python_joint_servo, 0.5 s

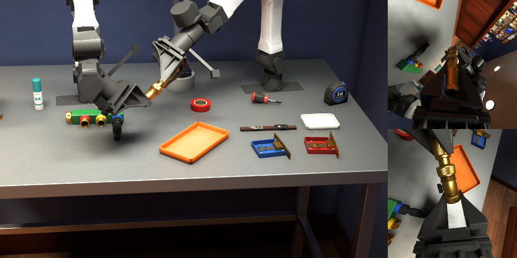R joints 0 14 103 60 48 59, 373 -156 128, 3 67 -74, 84 39 39, 31. L joints 64 3 120 -6 99 -63, 330 -95 165, 54 -72 -44, 55 -10 83, 24. Camera 1926 -326 873, -87 17 -47, 18 98 2
right.servo_j([0.004, 0.242, 1.802, 1.054, 0.831, 1.021])
right.gripper.move(0.031)
left.servo_j([1.109, 0.045, 2.095, -0.111, 1.730, -1.101])
left.gripper.move(0.024)

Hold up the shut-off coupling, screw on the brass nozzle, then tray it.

right.servo_j([0.004, 0.242, 1.802, 1.054, 0.835, 1.014])
right.gripper.move(0.021)
left.servo_j([1.121, 0.045, 2.248, -0.276, 1.750, -1.959])
left.gripper.move(0.014)
